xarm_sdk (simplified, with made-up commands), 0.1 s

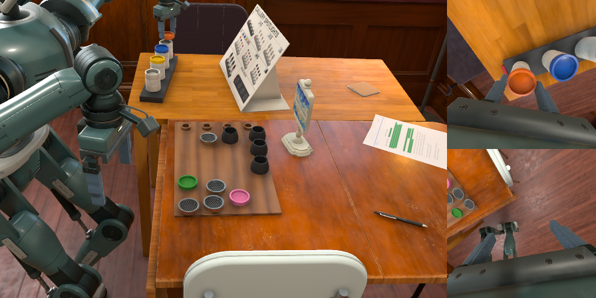R 399 -330 319, 1 0 -100, 0 -100 0, 110. L 147 798 137, -1 0 -100, -43 -90 0, 54. Base. Camera 693 -911 838, -13 80 -58, 98 20 5
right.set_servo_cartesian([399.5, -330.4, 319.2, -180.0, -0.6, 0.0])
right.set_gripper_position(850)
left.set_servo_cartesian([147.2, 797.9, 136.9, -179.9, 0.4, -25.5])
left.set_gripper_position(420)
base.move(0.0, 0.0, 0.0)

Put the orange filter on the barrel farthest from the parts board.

right.set_servo_cartesian([399.5, -330.5, 319.1, -180.0, -0.6, 0.0])
left.set_servo_cartesian([138.8, 801.8, 131.2, -179.7, 0.6, -25.5])
left.set_gripper_position(372)
